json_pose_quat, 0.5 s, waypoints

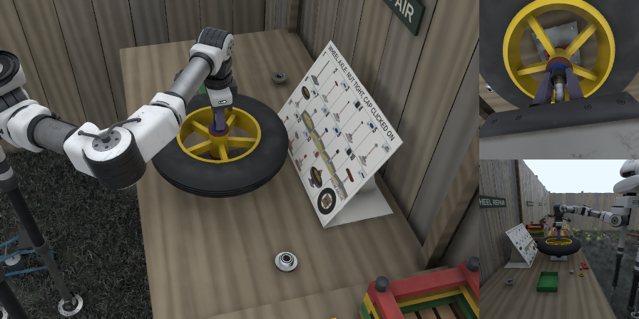R 713 24 990, 1 1 -100, -5 100 1, 25. Base. Camera 577 -919 1823, 14 69 -71, 98 -19 1
{"arm": {"position": [0.713, 0.024, 0.990], "rotation": [0.003, -0.023, 1.000, 0.004], "gripper": 0.025}, "base": [0.000, 0.000, 0.000]}

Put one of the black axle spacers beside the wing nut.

{"arm": {"position": [0.712, 0.024, 1.051], "gripper": 0.000}}
